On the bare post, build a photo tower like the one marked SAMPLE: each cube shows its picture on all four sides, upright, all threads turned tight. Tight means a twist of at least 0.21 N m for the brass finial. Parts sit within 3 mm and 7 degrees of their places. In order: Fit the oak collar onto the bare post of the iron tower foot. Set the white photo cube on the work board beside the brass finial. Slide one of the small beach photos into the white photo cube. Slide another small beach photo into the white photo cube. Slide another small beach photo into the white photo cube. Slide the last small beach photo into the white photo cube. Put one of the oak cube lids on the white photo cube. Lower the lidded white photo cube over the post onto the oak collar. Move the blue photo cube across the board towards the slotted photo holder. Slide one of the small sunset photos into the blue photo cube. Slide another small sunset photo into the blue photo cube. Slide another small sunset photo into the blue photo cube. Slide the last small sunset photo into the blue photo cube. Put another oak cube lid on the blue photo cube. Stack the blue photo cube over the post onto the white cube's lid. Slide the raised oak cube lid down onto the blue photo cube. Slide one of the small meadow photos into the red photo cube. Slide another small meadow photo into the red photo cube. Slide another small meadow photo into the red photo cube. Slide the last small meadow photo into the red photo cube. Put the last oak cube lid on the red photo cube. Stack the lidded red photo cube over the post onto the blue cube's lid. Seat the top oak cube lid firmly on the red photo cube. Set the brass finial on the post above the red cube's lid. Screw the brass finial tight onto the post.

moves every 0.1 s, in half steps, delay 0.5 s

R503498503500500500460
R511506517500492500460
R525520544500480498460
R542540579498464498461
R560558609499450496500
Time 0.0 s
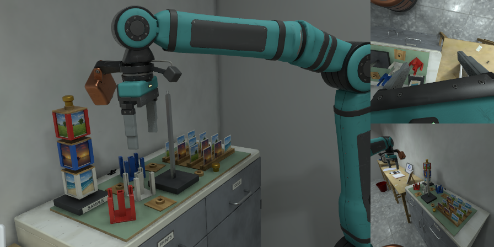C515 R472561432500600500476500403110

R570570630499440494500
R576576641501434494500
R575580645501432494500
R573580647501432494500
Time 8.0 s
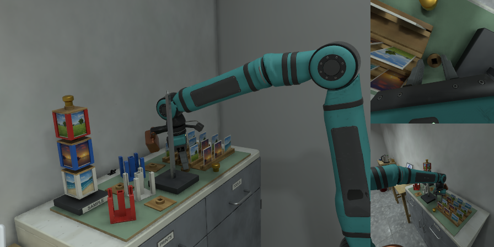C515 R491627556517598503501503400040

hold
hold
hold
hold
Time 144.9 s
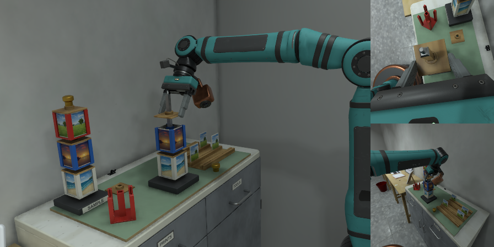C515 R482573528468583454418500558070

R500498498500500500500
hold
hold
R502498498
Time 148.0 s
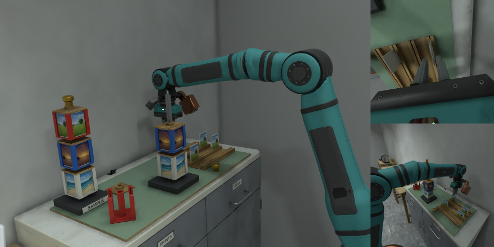C515 R475608590500600500419500558020

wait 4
R501516496
R499534496
R499546496
R499544496
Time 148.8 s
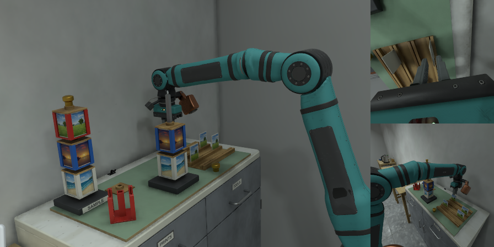C515 R475608589500600500419500558020

R501530496
hold
hold
R502500498502500500480
hold
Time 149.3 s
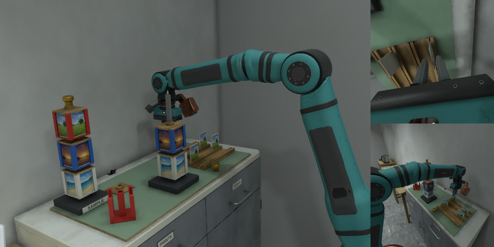C515 R475612589500600500419500558020

hold
hold
hold
hold
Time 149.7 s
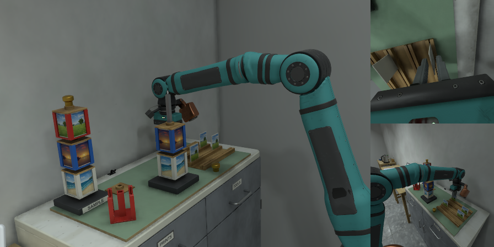C515 R475616589500600500419500558020

R500460498
R500422498
R501372496
R500340490
R497322475500496500500
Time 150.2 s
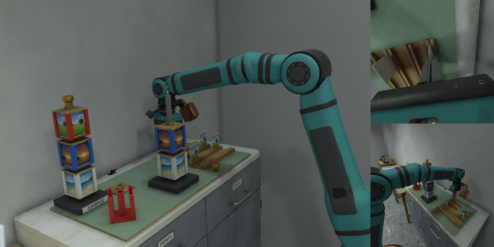C515 R475616589500600500419500558001

R492322453500492500500
R484342415500482500500
R475372380500476500500
R467416348500468500500
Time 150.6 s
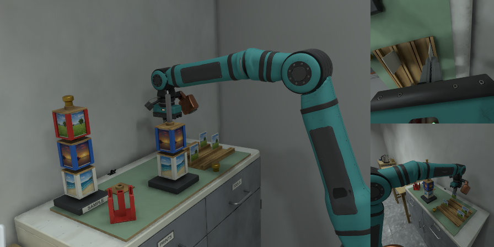C515 R475605589500600500419500558001

R461454328498464500500
R457484317498462500500
R456500313498462500500
R454510312500460502500
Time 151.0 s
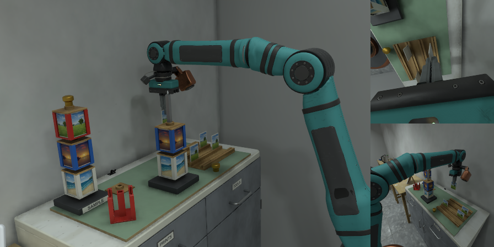C515 R473580582500600501416500554001

R452518314500460502500
R452526314500460502500
R454536316498460500500
R459546317498460500500
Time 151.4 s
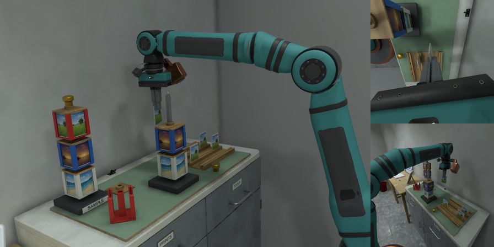C515 R467573557500600500408500539001

R465554319498460500500
R473558318498460500500
R479562322498460502500
R484562335498462502500
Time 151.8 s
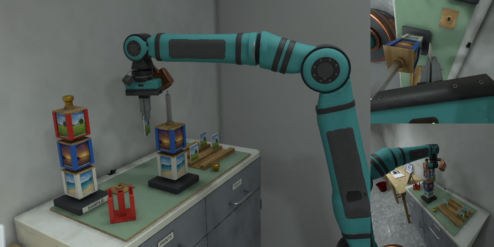C515 R460575530500600501402500519001

R490558357500466502500
R494554392500474500500
R497546428
R500534461498492500500
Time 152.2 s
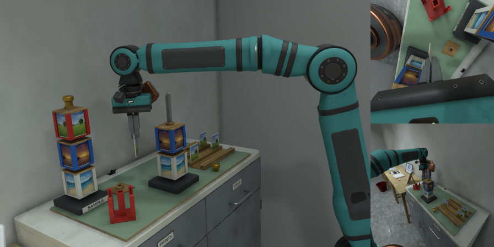C515 R455583503501600501400501498001

R500518482498496502500
hold
R502500498
hold
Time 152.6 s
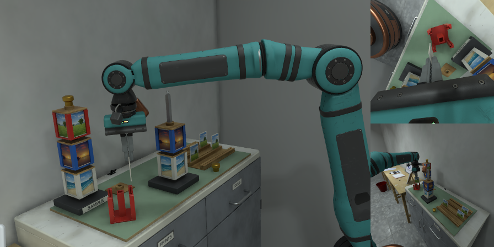C515 R453592482500600501402500481001

hold
hold
hold
R503498505
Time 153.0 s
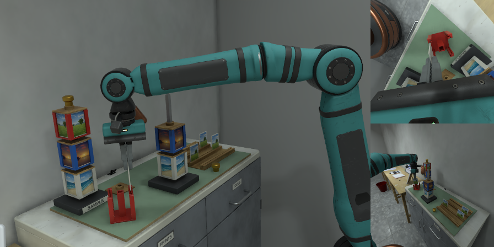C515 R453596478500600500402500479001

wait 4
R502504500
R502510498
R502518498
R502520498
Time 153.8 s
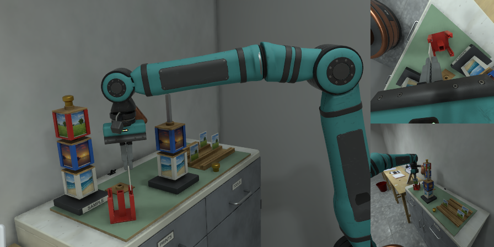C515 R453596478500600500402500479001

R502516500
hold
hold
hold
hold
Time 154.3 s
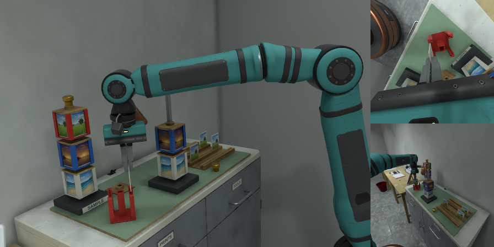C515 R453597478500600500402500479001

R502522500
R502548500
R502572500
R502582500
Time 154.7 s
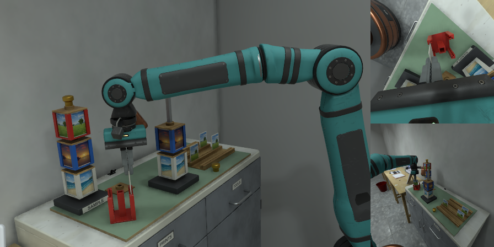C515 R453600478500600500402500479001

R504576501
R504562501
R502538500
R502520500500500500512
hold
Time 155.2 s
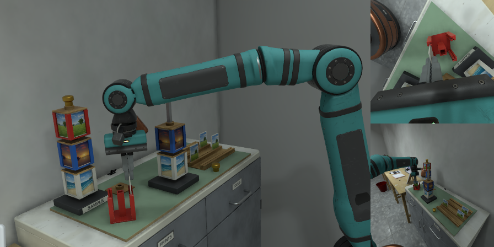C515 R453605478500600500402500479001

hold
hold
hold
hold
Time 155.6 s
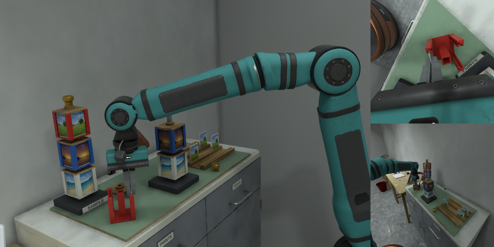C515 R453616478500600500402500479001

R502462500
R504424501
R508376502500496500500
R517352506500490500507
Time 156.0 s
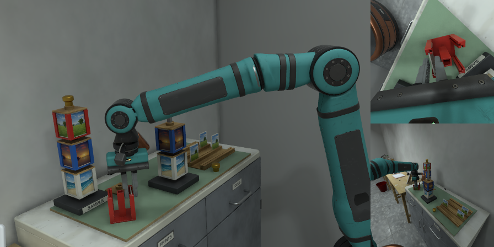C515 R453617478500600500402500479013

R543360517500468500500
R573388532500446500500
R609434546500420500500
R633472557500402500500
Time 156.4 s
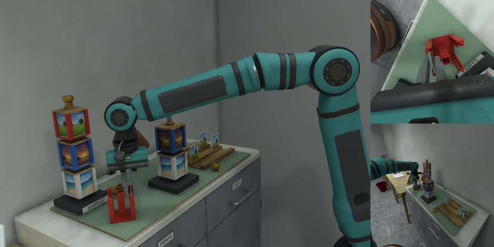C515 R453613478500600500402500479013

R648500562500390500500
R654512566500384500500
R656516564500382500500
R656516564500382500500
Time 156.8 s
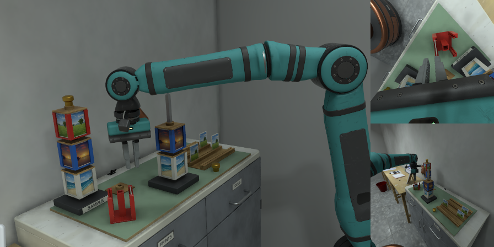C515 R457593480500600500406500467013

R656516564500384500500
R656516566502384500500
R653516570502384500500
R649518577502384500500
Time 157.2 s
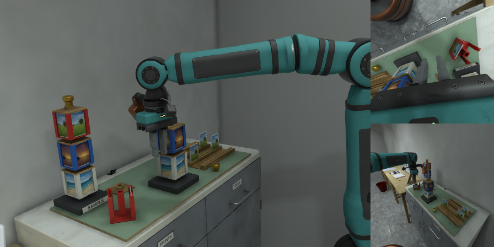C515 R477591489500600500435500424020

R642518592500388498500
R630520610500394498500
R609522632500406498500
R586524651502418500500
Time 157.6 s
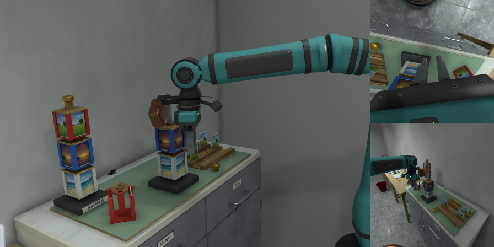C515 R500593499500600500490500401020

R558524668502436500500
R531524679502454498500
R508522684502470498500
R488522688
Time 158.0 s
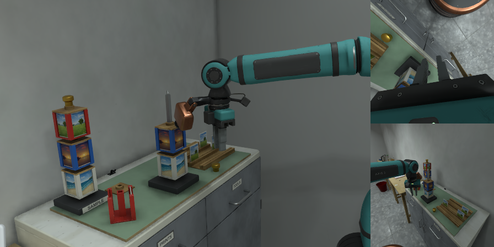C515 R522596512500600500547500412020

R476520687
R470520688
R466520687
R464520687
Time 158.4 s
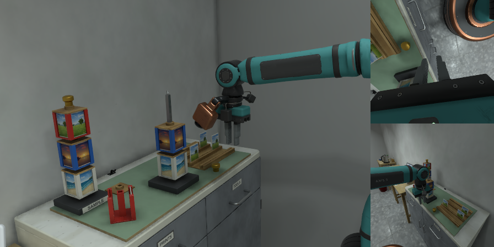C515 R532600535499600499576500435020

R466520677
R468518661
R474514631
R479510600
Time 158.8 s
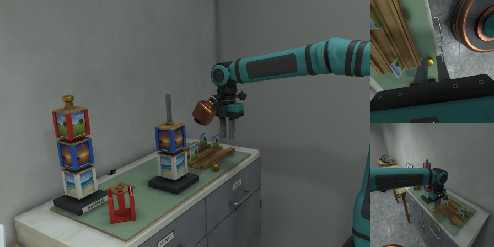C515 R530603562500600499581500441020

R487506563
hold
hold
hold
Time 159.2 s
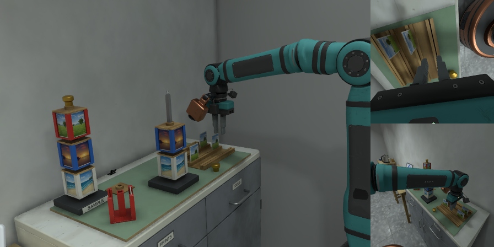C515 R525606589500600499581500441020

hold
hold
hold
hold
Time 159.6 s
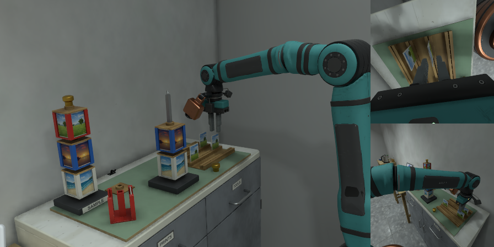C515 R522608602500600500581500441020

R499496496
hold
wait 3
R500516498
R500534498
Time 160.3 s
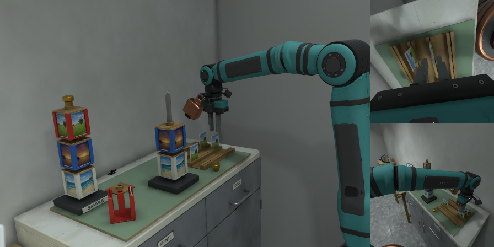C515 R522608602500600500581500441020

R500546498
R500544498
R502530498
hold
hold
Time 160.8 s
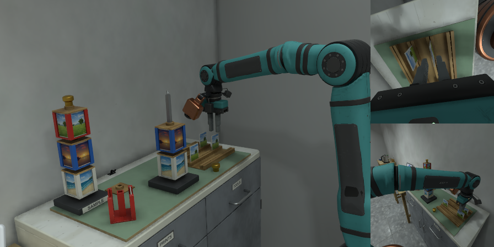C515 R521609602500600500581500441020

R500500498500500500480
hold
hold
hold
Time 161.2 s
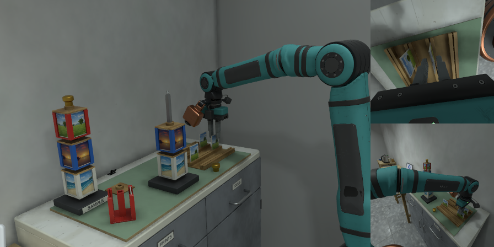C515 R521616602500600500581500441020

hold
hold
R500464498
R501430494
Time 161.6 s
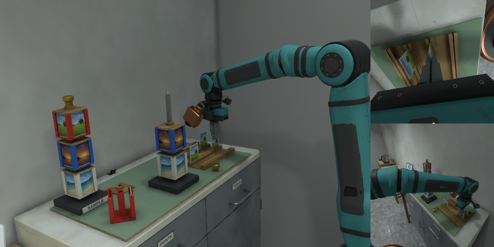C515 R521616602500600500581500441001

R505402478
R510396453500504500500
R517420412500510500500
R524448370500516500500
R528472340500518500500
R532484323500520500500
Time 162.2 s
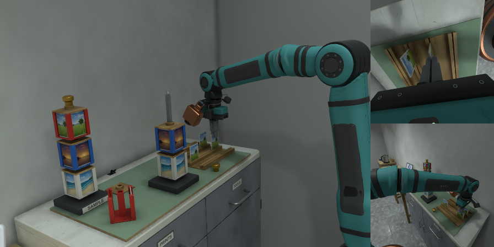C515 R521613602500600500581500441001

R533490317500522500500
R534492315500522502500
R532492313500522502500
R528490312498522502500
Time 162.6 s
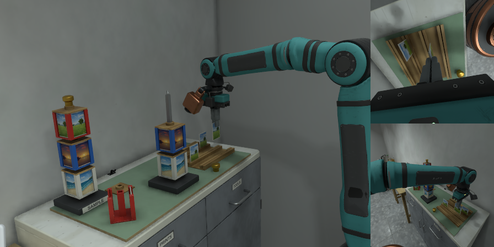C515 R523600593500600500578500438001

R518490312498522500500
R503492313498524500500
R480492316498524500500
R456492323498524502500
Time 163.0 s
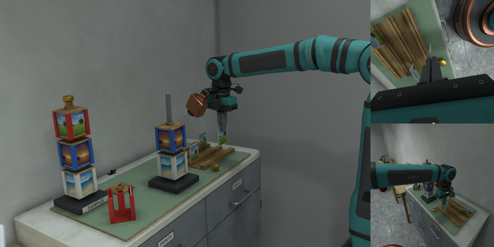C515 R527598566500600501571500430001

R427490333498524502500
R402492346498524502500
R378490363498524502500
R360492378498524502500
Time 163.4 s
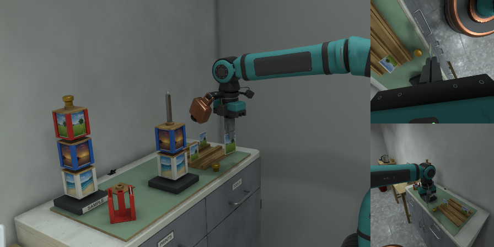C515 R531597538500600501563500422001

R345492393498522502500
R337492404498522502500
R331492411498520500500
R328492414500520500500
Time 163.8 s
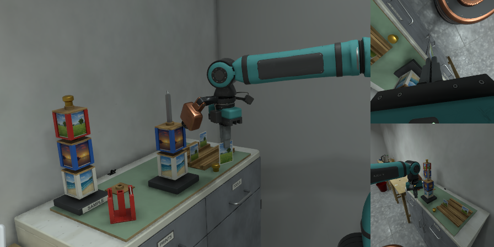C515 R522596513500600501552501415001

R328494416500520500500
R329494418500520502500
R331494419500520502500
R339494422500518502500
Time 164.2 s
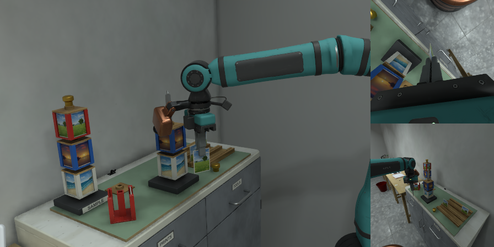C515 R501595496500600500542500409001

R357496431500516502500
R383500444498514502500
R420510462
R452520477
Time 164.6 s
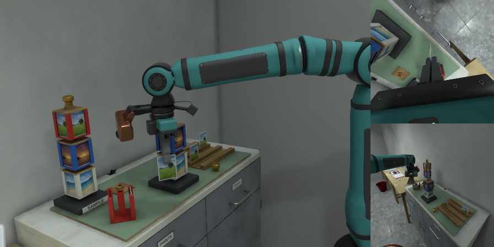C515 R476594483501600501532500405001

R478520489
hold
hold
hold
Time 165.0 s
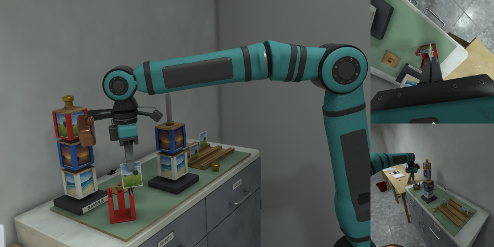C515 R453594472501600501524501403001

hold
hold
hold
R503498503
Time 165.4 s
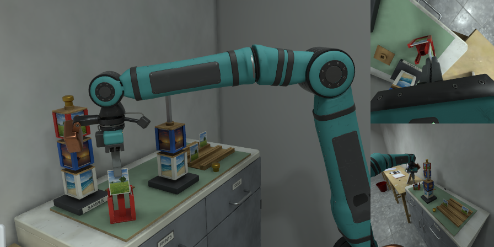C515 R447597469500600500521500402001

R503498505
hold
hold
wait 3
R502500502
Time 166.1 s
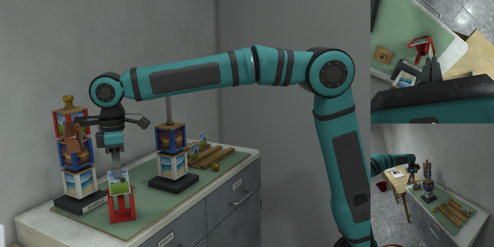C515 R447597469500600500521500402001

R502508502
R502514502
R502514500
hold
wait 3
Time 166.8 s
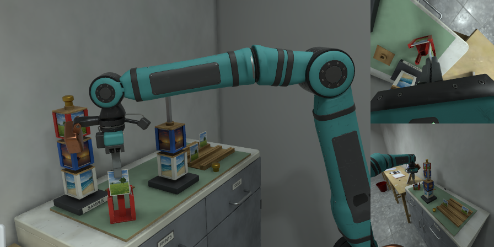C515 R447598470500600500521500402001

R504522501
R504546501
R504572501
R502584502
R502576502
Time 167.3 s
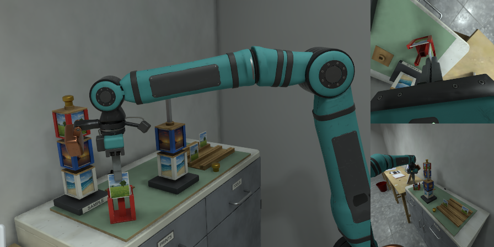C515 R447600470500600500521500402001

R502562502
R502538500
R502520500500500500512
R502506500
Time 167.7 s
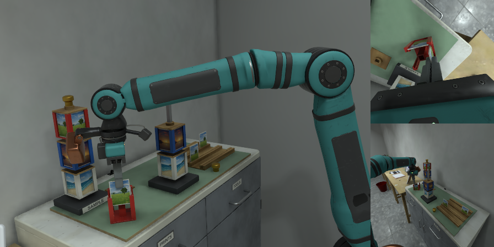C515 R447606469500600500521500402001

hold
hold
hold
hold
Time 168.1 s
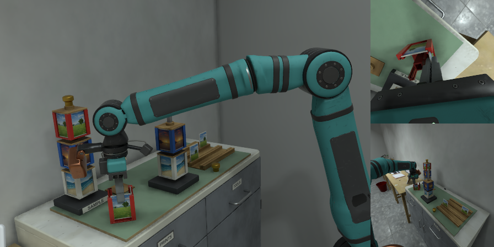C515 R447616470500600500521500402004

R502462500
R504426501
R508386500500498500500
R520368500500492500507
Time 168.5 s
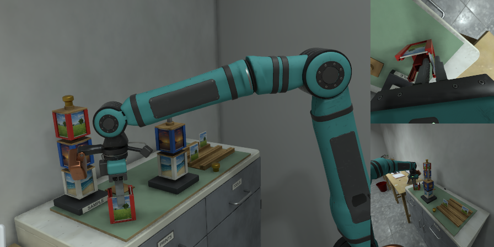C515 R447616470500600500521500402013

R551386501500476500500
R589416503500456500500
R631450510500440500500
R659474522500428500500
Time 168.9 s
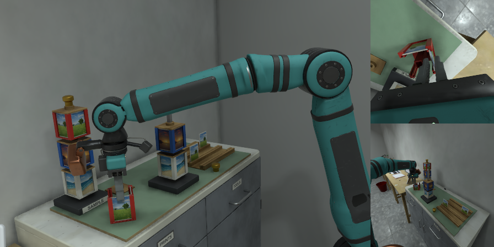C515 R447611470500600500521500402013

R671486541500426500500
R673490562500430500500
R664490584500440500500
R653490606500452500500
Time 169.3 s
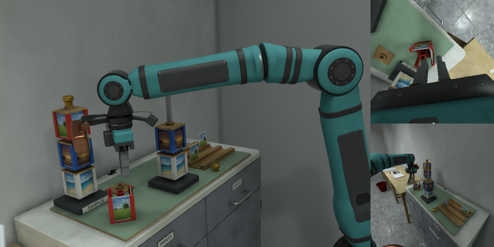C515 R455595470500600500534500406020

R639490624500464500500
R626490639500474498500
R612488653
R601488661
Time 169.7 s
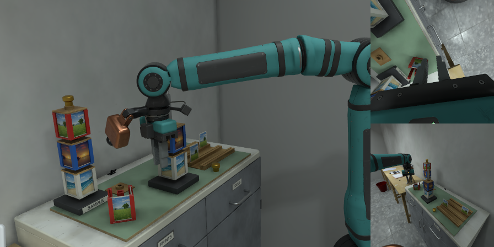C515 R479593476500600500566500425020

R593488667
R588488670502500500500
R579486674
R568486678
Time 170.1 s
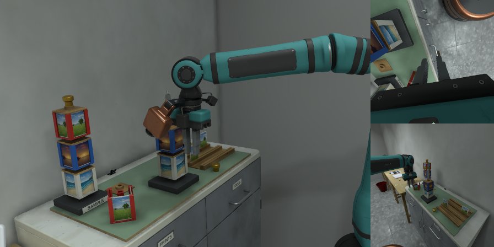C515 R500592494499600499580500439020

R545488683
R515488685
R476490681
R437494669
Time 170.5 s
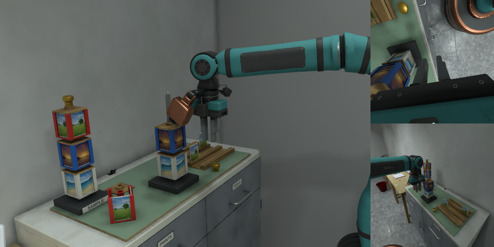C515 R513590518500600499581500441020

R408512644
R393536616
R407572582
R431600555
